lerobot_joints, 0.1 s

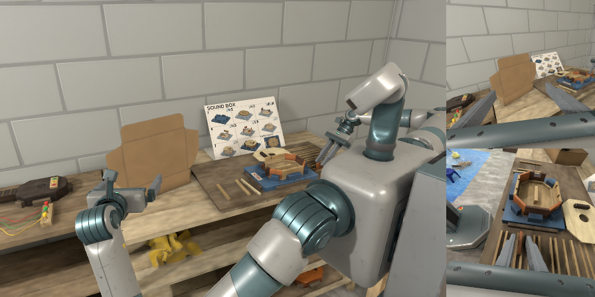R joints 109 85 -118 100 -52 65 -73, 508 -455 62, 16 62 -77, 97 -25 0, 28. L joints 13 45 44 124 -82 81 -14, 511 433 289, 77 -61 -17, -62 -79 3, 128. Torso joints 614. Base. Camera -262 704 737, 72 -55 -41, -61 -79 -2
{"right_j1.pos": 109.4, "right_j2.pos": 85.3, "right_j3.pos": -118.3, "right_j4.pos": 99.9, "right_j5.pos": -51.7, "right_j6.pos": 64.9, "right_j7.pos": -73.4, "right_grip.pos": 22, "left_j1.pos": 12.8, "left_j2.pos": 45.0, "left_j3.pos": 43.8, "left_j4.pos": 123.6, "left_j5.pos": -82.2, "left_j6.pos": 81.4, "left_j7.pos": -14.2, "left_grip.pos": 100, "t1.pos": 614.3, "forward.pos": 0.0, "left.pos": 0.0, "turn_left.pos": 0.0}

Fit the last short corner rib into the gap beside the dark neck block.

{"right_j1.pos": 109.4, "right_j2.pos": 85.3, "right_j3.pos": -118.3, "right_j4.pos": 99.9, "right_j5.pos": -51.6, "right_j6.pos": 64.9, "right_j7.pos": -73.3, "right_grip.pos": 0, "left_j1.pos": 12.8, "left_j2.pos": 45.0, "left_j3.pos": 43.8, "left_j4.pos": 123.6, "left_j5.pos": -82.2, "left_j6.pos": 81.4, "left_j7.pos": -14.2, "left_grip.pos": 100, "t1.pos": 614.3, "forward.pos": 0.0, "left.pos": 0.0, "turn_left.pos": 0.0}
